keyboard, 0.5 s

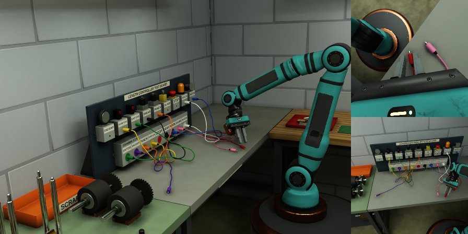R 310 625 1902, 17 87 -47, -94 0 -34, 20. Camera 668, -1 25 97, 100 5 0

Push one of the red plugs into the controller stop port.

> f21
